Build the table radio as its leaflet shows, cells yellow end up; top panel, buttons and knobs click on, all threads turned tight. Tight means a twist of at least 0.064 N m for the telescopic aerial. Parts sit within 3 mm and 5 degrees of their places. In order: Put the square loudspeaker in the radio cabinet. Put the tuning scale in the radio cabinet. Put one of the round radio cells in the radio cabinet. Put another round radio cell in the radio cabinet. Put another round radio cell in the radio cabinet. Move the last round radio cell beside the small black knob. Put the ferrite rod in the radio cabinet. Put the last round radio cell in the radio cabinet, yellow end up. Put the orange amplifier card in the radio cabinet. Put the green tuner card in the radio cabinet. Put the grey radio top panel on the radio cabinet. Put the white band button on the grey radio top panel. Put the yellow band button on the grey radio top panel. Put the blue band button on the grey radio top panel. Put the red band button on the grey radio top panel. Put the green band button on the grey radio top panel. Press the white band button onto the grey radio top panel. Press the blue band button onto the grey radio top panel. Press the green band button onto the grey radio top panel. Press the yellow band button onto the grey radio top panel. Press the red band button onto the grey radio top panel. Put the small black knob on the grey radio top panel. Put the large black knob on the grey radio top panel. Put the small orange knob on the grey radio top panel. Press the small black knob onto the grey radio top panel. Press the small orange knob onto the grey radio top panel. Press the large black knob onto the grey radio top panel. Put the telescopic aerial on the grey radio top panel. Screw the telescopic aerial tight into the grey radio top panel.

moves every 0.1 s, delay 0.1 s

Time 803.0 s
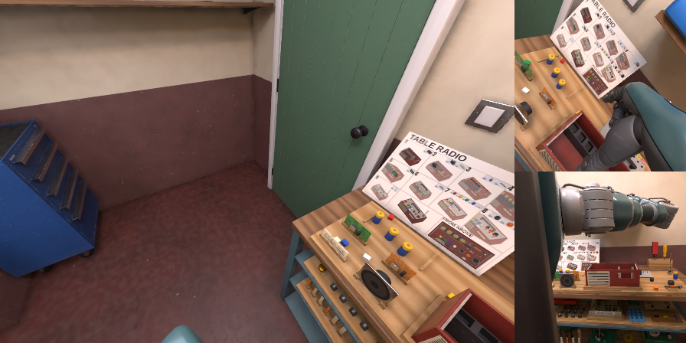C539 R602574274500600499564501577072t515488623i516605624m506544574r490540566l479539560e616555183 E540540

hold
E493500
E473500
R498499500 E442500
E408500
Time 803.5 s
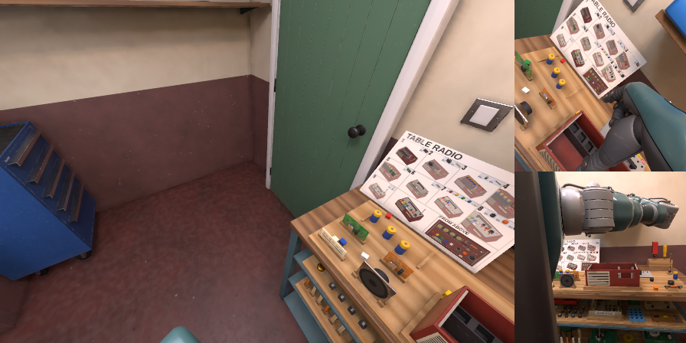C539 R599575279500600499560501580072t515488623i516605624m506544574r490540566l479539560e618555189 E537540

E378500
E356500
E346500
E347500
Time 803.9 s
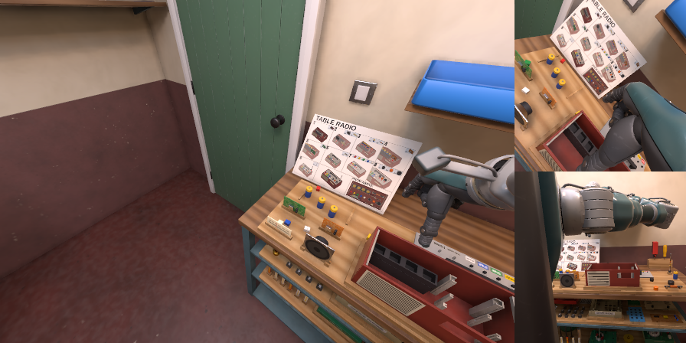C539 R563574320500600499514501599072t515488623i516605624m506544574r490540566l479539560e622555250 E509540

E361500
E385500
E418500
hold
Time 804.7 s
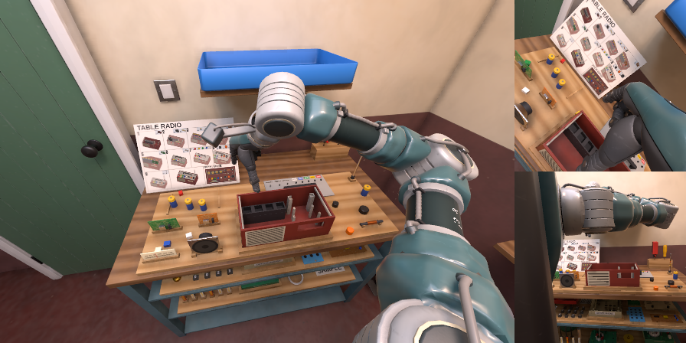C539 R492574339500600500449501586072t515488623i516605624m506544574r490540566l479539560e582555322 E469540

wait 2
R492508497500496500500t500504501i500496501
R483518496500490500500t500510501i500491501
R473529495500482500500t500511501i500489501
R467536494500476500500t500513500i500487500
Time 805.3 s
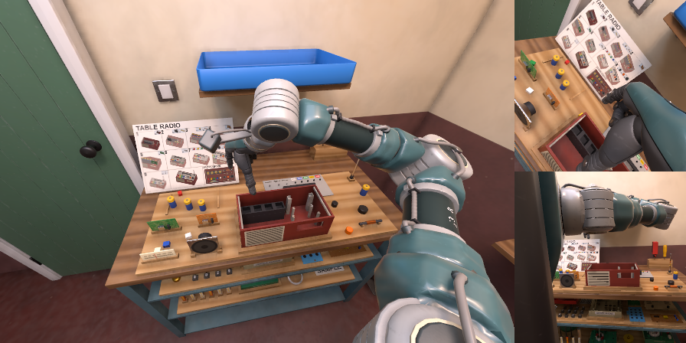C539 R487579338501600499441501581061t515495624i516598625m506544574r490540566l479539560e580558323 E469540

R464539493501472500500t500512500i500487500
R465539493501470501500i500498500
R467538494501468501500t500516500i500484500m500500499r500500499l500500499
R469539494500468501500t500503500i500497500m501500500
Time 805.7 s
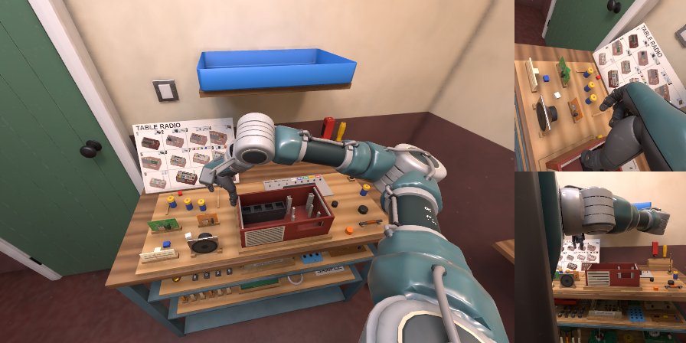C539 R473595336501600500414501551042t515508624i516587625m506544574r490540566l479539560e574566326 E469540

R471542494500468501500t500513499i500486499m500500499
R474545495500469501500t500497500i500503500m500500501e482518505
R479547496501471501500r500500501l500500501
R484546497501474501500
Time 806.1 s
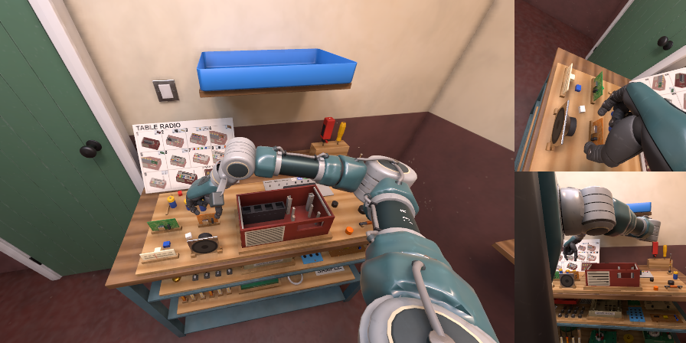C539 R462613334500600499400500508030t515516624i515578625m506544574r490540566l479539559e566573328 E469540

R491539497500481500500
R496528498500488500500
R499516498
R499507498501498500500
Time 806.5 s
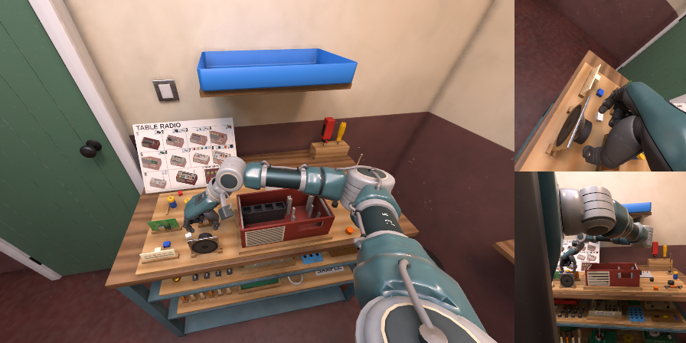C539 R459628333500600499401500483036t515512624i515582625m506544575r490540567l479539560e563579328 E469540

R499502499
R499500499500500500500
hold
hold
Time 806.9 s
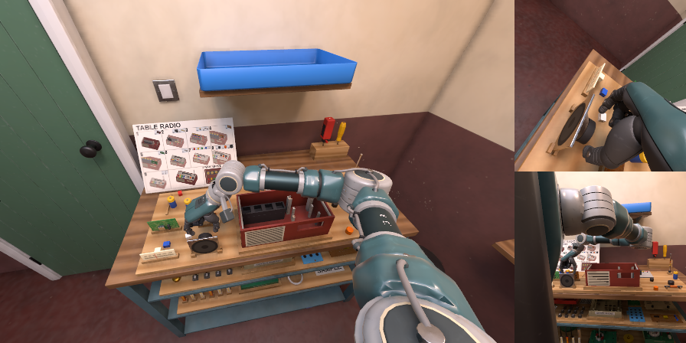C539 R459629333500600499402500483036t515512624i515582625m506544575r490540567l479539560e562580328 E469540

hold
hold
R500499498
hold
R500499498
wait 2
R498509498501500500500
R496518498
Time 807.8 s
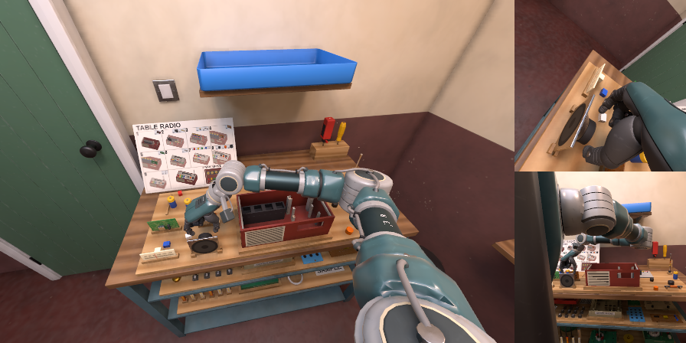C539 R459629333500600500402500483036t515512624i515582625m506544575r490540567l479539560e562580328 E469540

R497522497501499500500
R498519498
R500513498
R500508498
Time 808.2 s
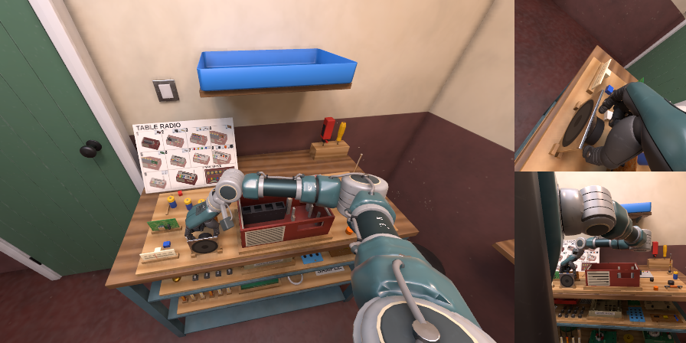C539 R458637333500600501402500482036t515512624i515582625m506544575r490540567l479539560e561583327 E469540

hold
hold
R499499499
hold
Rt500503500i500497500
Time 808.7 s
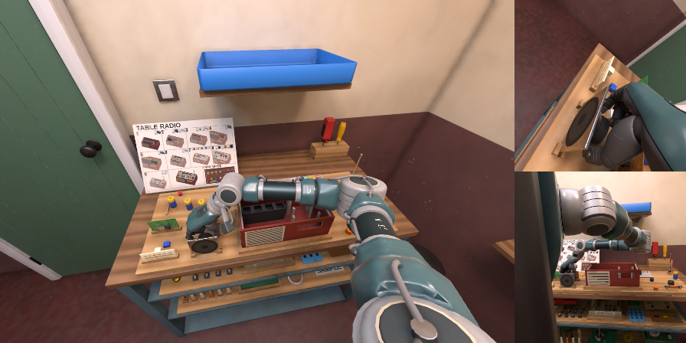C539 R458639333500600501402500482036t515512624i515582625m506544575r490540567l479539560e561584327 E469540

Rt500506500i500495500
hold
Rt500504500i500495500
Rt500504500i500495500
Ri500495500
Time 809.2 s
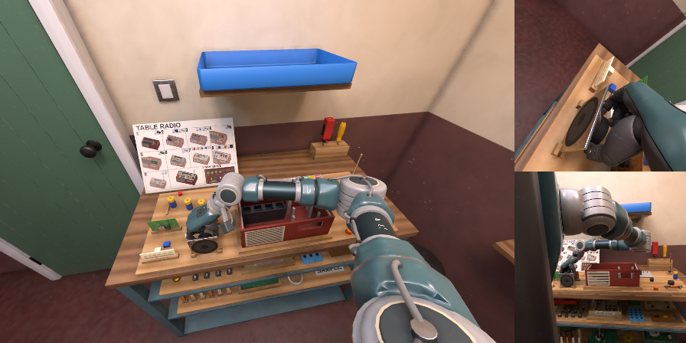C539 R458639333500600501402500482027t515517625i516576625m506544575r490540567l479539560e561584327 E469540

Rt500499500i500495500
Rt500509498i500491498m500500498r500500499l500500499
Rt501519496i502482496m500500497r500500497l501500497
Rt502529492i503475492m500500497
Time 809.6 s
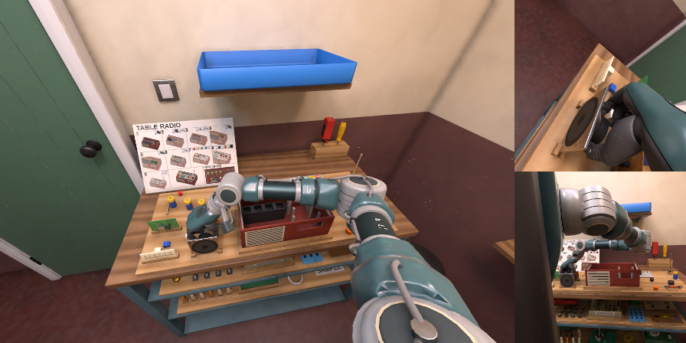C539 R458639333500600501402500482026t515517624i515573626m506544574r490540566l479539560e561584327 E469540

R500497499t502527493m500500497r500500497
R500487499t502528493i503473492m500500497r500500497l501500497
R500473499m500500497r500500497e503488503
R501459499499501501500m500500497r500500497e505482504
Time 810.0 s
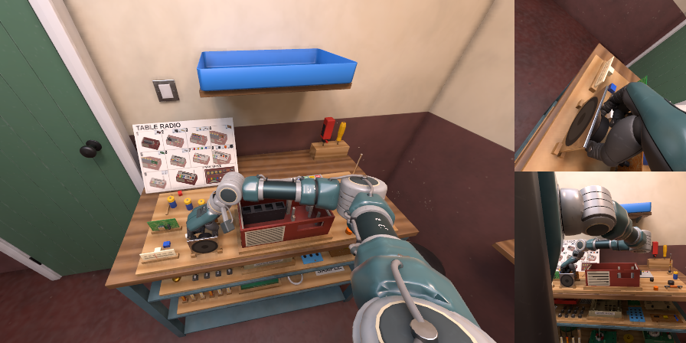C539 R458636333500600501402500482023t515520624i515572625m506544570r490540562l479539556e562582327 E469540

R505449500t502528492m500500497r500500497l500500498e507479504
R512445502498500501500e511477502
R520447503497499501500m500500497r500501497l500500498
R529453506496500501500
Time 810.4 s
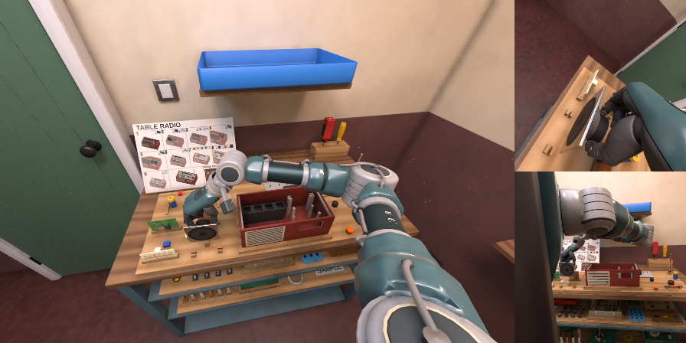C539 R461615334499600499402498482023t515520624i514572625m506544566r490539559l479539553e567572328 E469540

R536459508497500501500
R543466509497500500500m500501498r499501499l500501499
R547471510496499500500
R549476511496500501500
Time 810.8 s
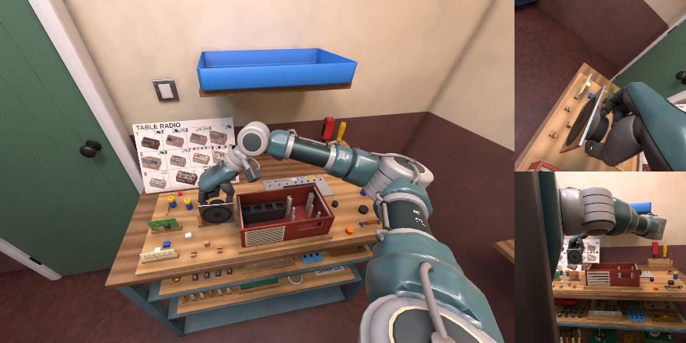C539 R477600337498600494402497482023t515520624i514572625m506545564r490541557l479540552e580566323 E469540

R550482512497500501500r500502499l500501499
R550495511497500500500
R547510510497499500500
R534529507497499500500
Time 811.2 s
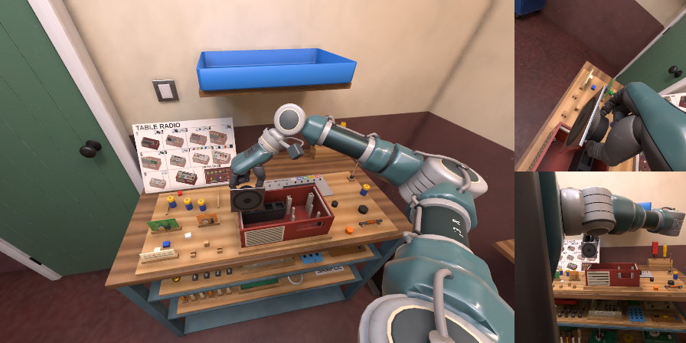C539 R497595343496599490402494482023t515520624i514572625m506545563r490542556l478541551e592563313 E469540

R519541504497500500500
R507540501498500500500
R502530500
R500516499
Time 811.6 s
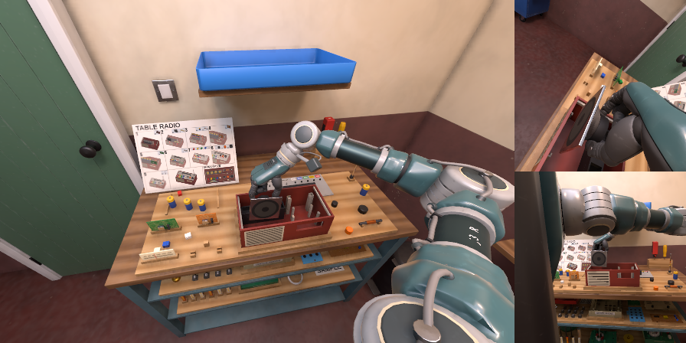C539 R505610344495599486402493482023t515520624i514572625m506545563r490543556l478541551e595564310 E469540

R499507498
Rt501527492i505473491l500501500
R499500498
hold
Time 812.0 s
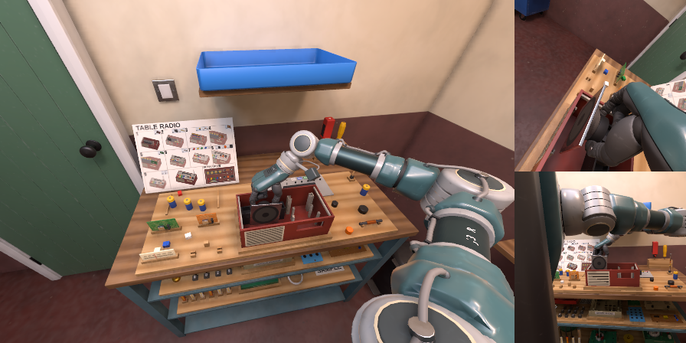C539 R505613344495599486402493482023t514520624i515572625m506545563r490543556l478542551e595565310 E469540

hold
R498499497497503499500e501495500
R497500495495506499500
R498501494496505499500t505528493
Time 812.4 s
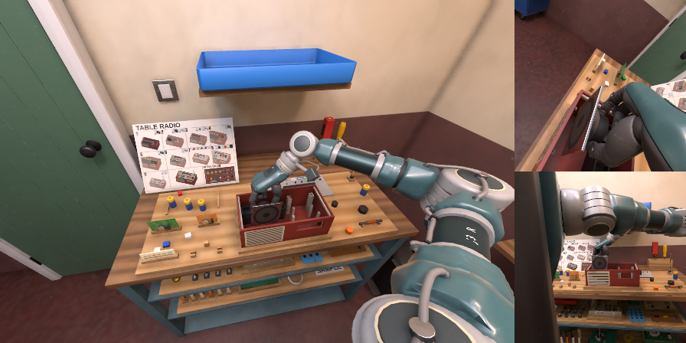C539 R504614344496599484401493485023t512520624i516572625m506545563r490543556l478542551e595564310 E469540

R500504493
R501505494
R501505495
R500506496
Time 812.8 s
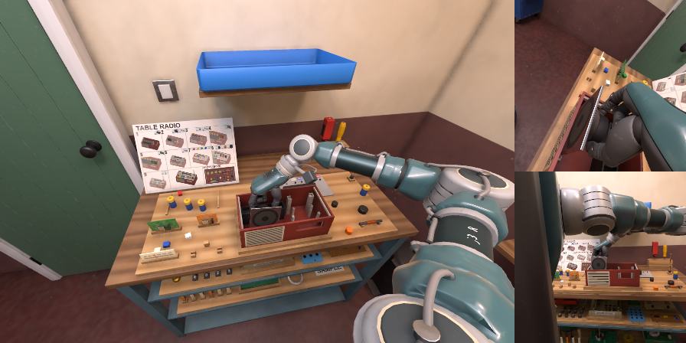C539 R505616342496598482401493488024t514520624i516572625m506545563r490543556l478542551e596564309 E469540

R500506497
R501504498
R502501499
R500500499501500498500
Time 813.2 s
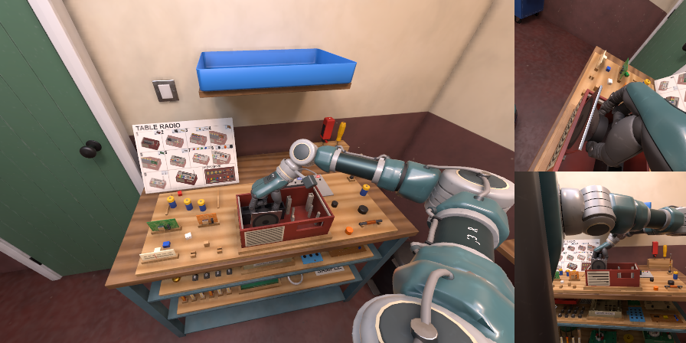C539 R505618341496598481401494488024t514519624i516572625m506545563r490543556l478542551e596564309 E469540

R498501498502500496500t505528492i502474492
R497502497502500495500
R497502497502499496500
R497504496504500498500
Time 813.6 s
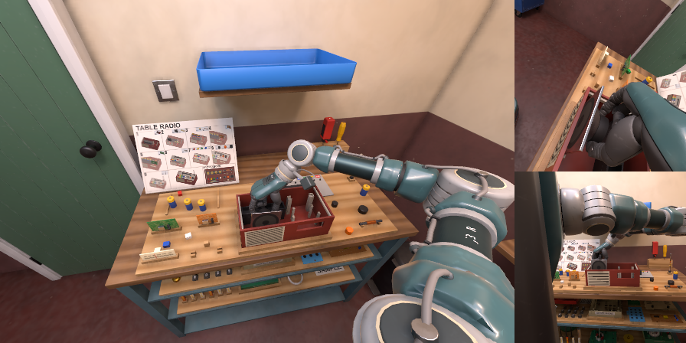C539 R505619341501599484401499488024t513520624i514572625m506545563r490543556l478542551e595565310 E469540

R498504496506500499500
R499503496
hold
hold
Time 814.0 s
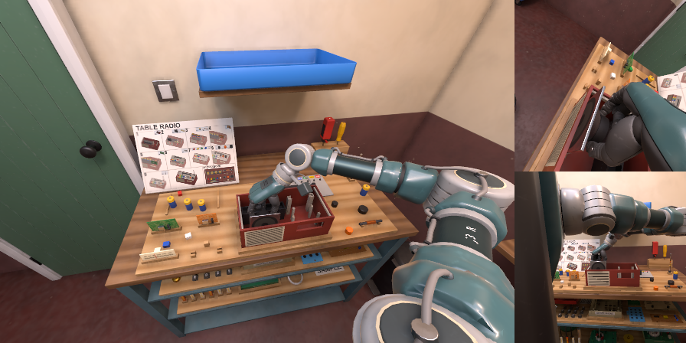C539 R504621341502599490401501487024t513520624i514572625m506545563r490543556l478542551e595565310 E469540

hold
R500507499
R500516499
R500523498
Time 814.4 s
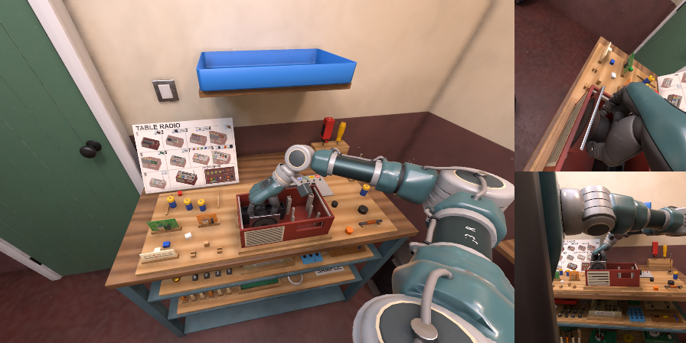C539 R504623341502599489401501487024t513520624i514572625m506545563r490543556l478542551e595565310 E469540

R500524498
R500522499t506528492
R500519499
R500512499
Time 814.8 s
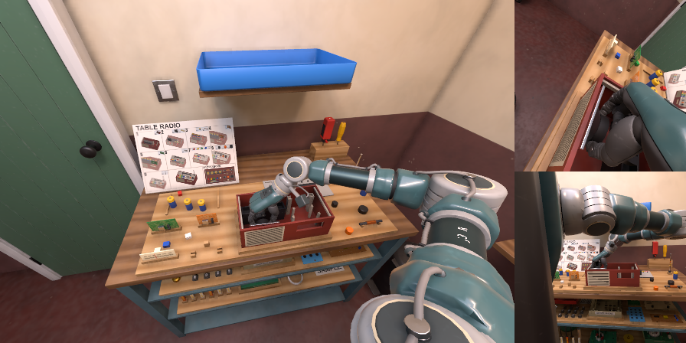C539 R504633341502599489401501487024t514520624i514572625m506545563r490543556l478542551e594568310 E469540

R500507499
hold
hold
hold
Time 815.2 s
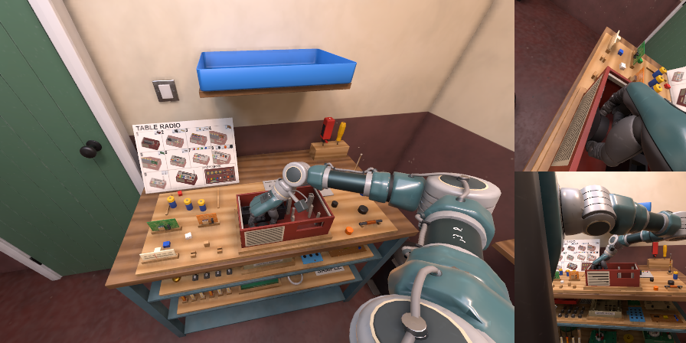C539 R504635341502599489401501487024t514520624i514572625m506545563r490543556l478542551e594568311 E469540

Rt503514497i502486497
Rt499500500i500499500
Rt500499500i500501500
Rt500499500i500501500
Rt500498500i500501500
R499500498t500497500i500502500
Rt501494500i500507500m500499504r500499502l501498502
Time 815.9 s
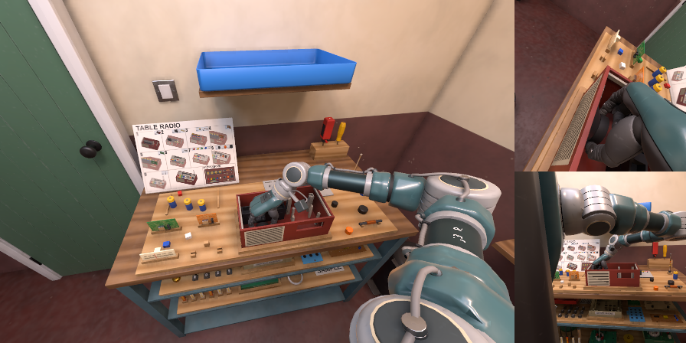C539 R504635341502599489401501487028t513517624i514575625m506545563r490543556l478542551e594568311 E469540

Ri501506500m500498507r500498506l500499503
Rt501498500i501503500m500498508r500499505l501498506
Rt501500500m500500506r500499503l500500504
R500492499m500501504r500500502l500500502
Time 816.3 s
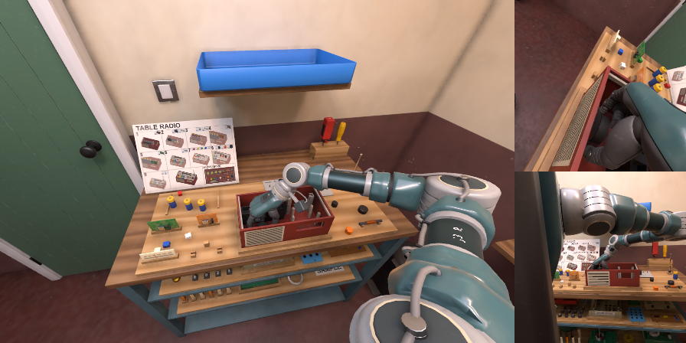C539 R504636341502599489401501487034t514513624i515580625m506543571r490541561l478540556e594568311 E469540

R500479499m500501503r500500502l500500502
R499463499r500500502
R497450498r500500502
R490445496500499500500r500500502l500500501
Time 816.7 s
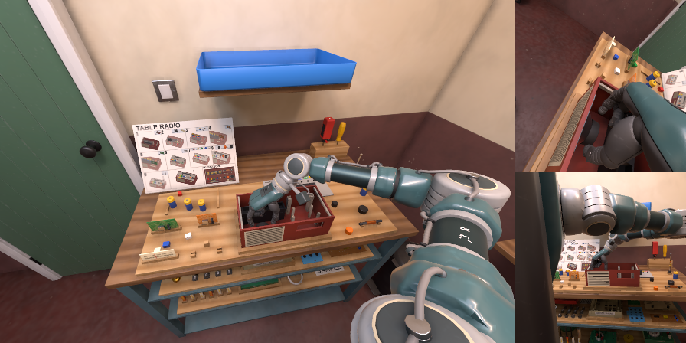C539 R504622341502599489401501487034t515513624i515580625m506544574r490541564l478540558e595565310 E469540

R479448494499499500500r500500502
R464463492
R451484491499499500500e468507527
R443502489l501499501e461511529
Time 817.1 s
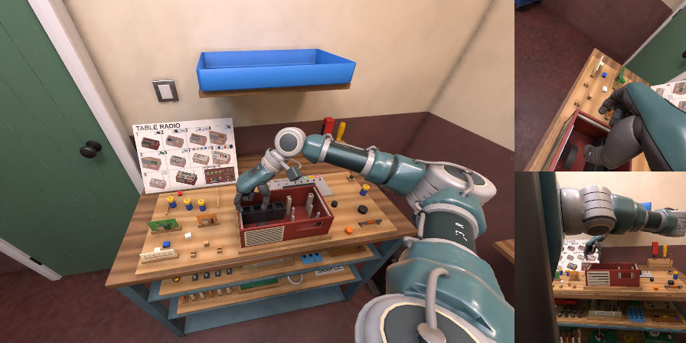C539 R491607338502599489401501486034t515513624i515580625m506544574r490541566l478540559e587566317 E469540

R442513489499499500500
R444519488
R445521488499499501500
R445521488500499501500
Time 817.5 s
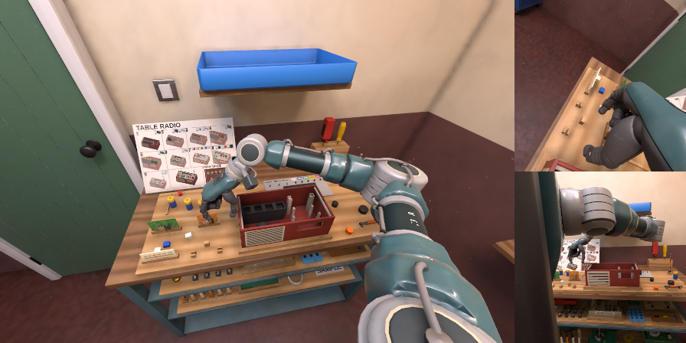C539 R468614334502599487401500484034t515513624i515580625m506544574r490541566l479539560e569573327 E469540

R444521488500499500500
R444520488
R444520488500499500500e450512508
R446520489e450511504
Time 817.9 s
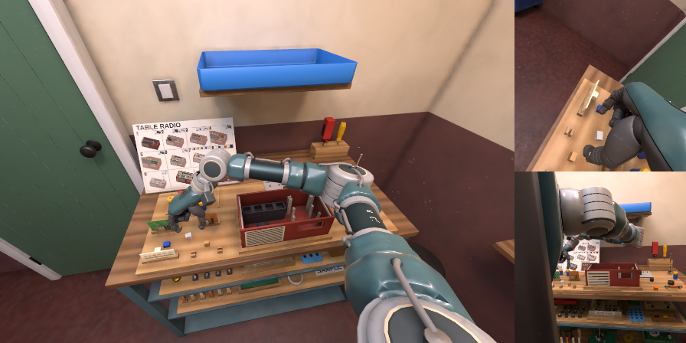C539 R445623329503599486401501483034t515513624i515580625m506544574r490541566l479539560e547579332 E469540

R447519489500499501500e450511501
R453517490e456510498
R463513492
R476508495
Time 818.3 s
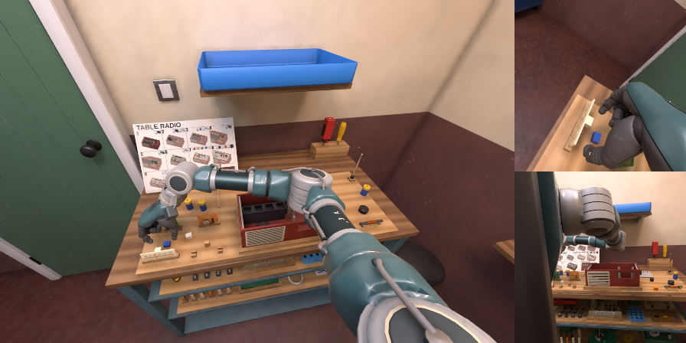C539 R426630325503599486402500482034t515513624i515580625m506544574r490541566l479539560e529583332 E469540

R488505496
R496502498
hold
hold
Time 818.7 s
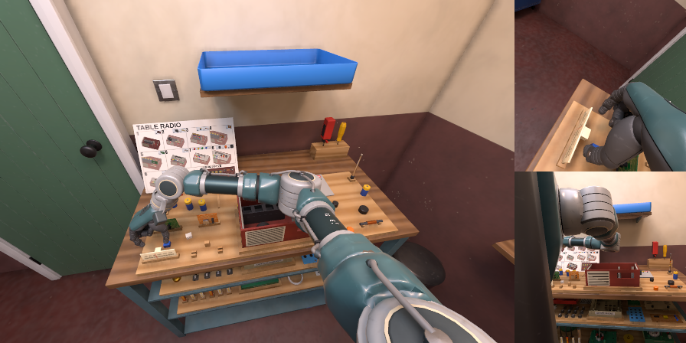C539 R423631325502599486402500482034t515513624i515580625m506544574r490541566l479539560e526584331 E469540

hold
R500508498t500506500i500494500
R501516498t500511500i500489500
R502520497501500499500t500504500i500496500
R501517497t501513498i501488498m500500498r500500498l500500498
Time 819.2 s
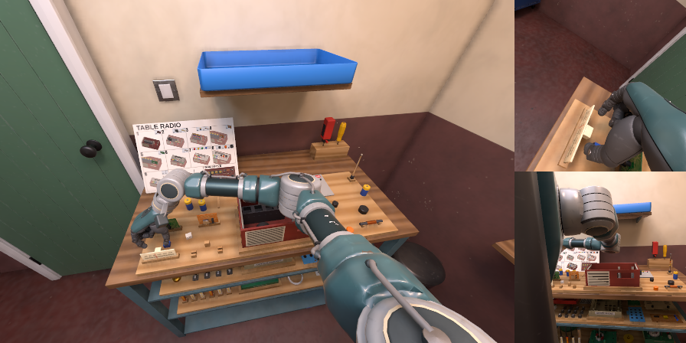C539 R423635325503599486402500482023t515520624i515573626m506544574r490541566l479539560e526586330 E469540

R500512497t500502500i500496500m500499500r500499500l501500500
R500507498t500503500m500500501l500500501
Rt500503500i500496500m500500501r500500501l500500501
R500501498t501515497i502484496m500500498r500501498l500500498
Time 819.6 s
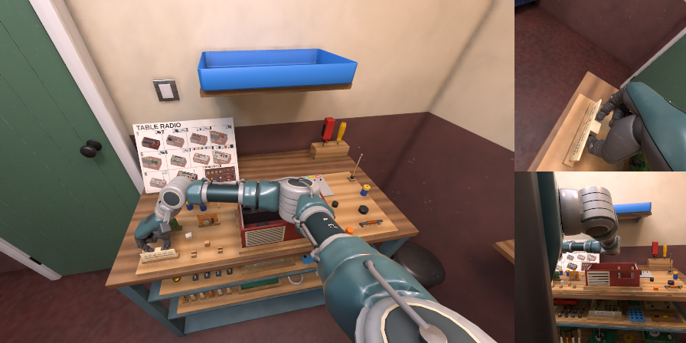C539 R423640324503599487402501482016t515524624i515568625m506543574r490540566l479539560e526588329 E469540

Rt500500501i500501500m499500500r500500501l501500500
Rt499496501m500500501r500500501l500500501
Rt499493501i498509501l500500501
Rt500502500i499500500
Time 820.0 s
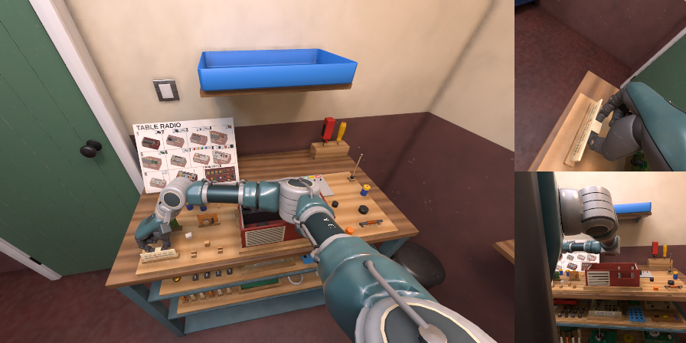C539 R423640324503599487402501482013t515527624i516567625m506543574r490540566l479539560e526588329 E469540

Rt500506500i500496500
Ri500496500
Rt500505500i500496500
Rt500505500i500496500
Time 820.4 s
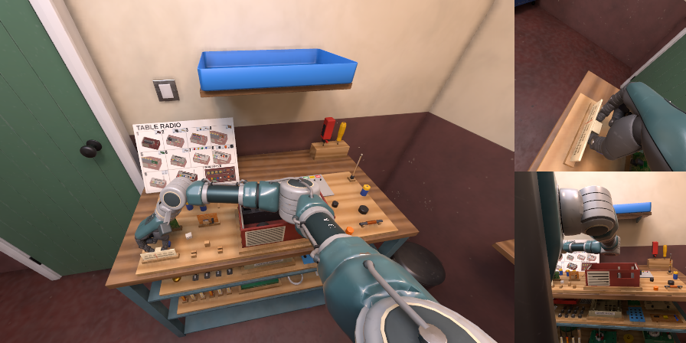C539 R423640324503599487402501482008t515531624i515565625m506543575r490540566l479539560e526588329 E469540

Rt500499500i500496500
Rt500499500i501496500
Rt500504499i500497499m500500499
Rt501511497i501494498m500500497r500500498l500500498
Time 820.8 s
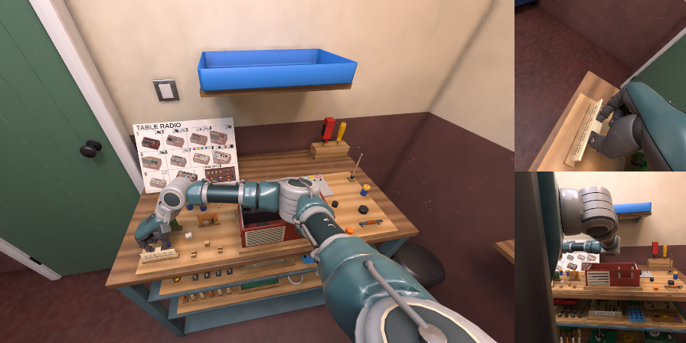C539 R423640324503599487402501482007t515531625i516561625m506543574r490540566l479539560e526588329 E469540

Rt501515496i501491497r500500497l501500497
R500497499t501513496m500500497
R500487499i502490497m500500497r500500497l501501497
R501475499m500500497r500500497
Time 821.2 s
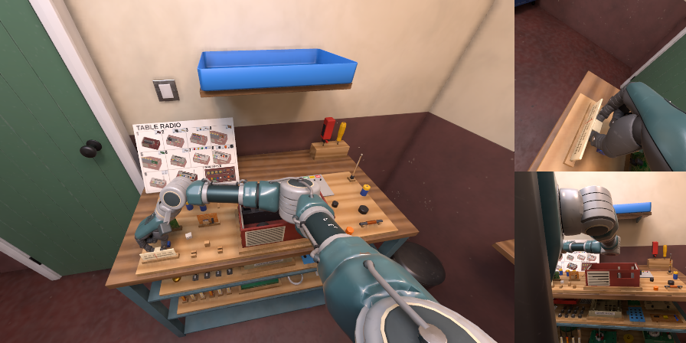C539 R423638324503599487402501482004t515534624i515562625m507544571r490540563l479539556e526587330 E469540

R506461500500500501500t501511497m500500497l500500498
R514453501m500500497r500500497l500500498e515477509
R527455503
R538462505499500500500m500500497r500501497l500501498
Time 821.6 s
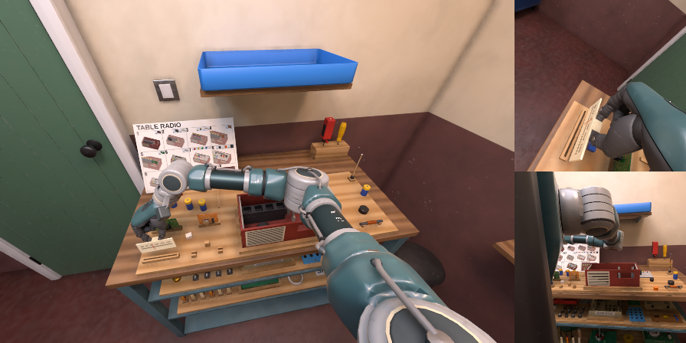C539 R429621325502599487402500482004t515534624i516562625m507544567r491540559l479540554e533579333 E469540

R546473507
R550480508499500500500m500500497r499501498l500501498
R553486508499500500500
R553488508
